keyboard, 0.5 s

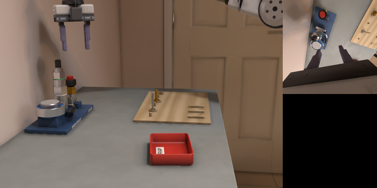R -199 120 1019, 1 100 -1, 92 0 38, 57. Base. Camera 360, 0 26 97, 100 2 0

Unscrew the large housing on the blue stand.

> a52 f5 w14 e21
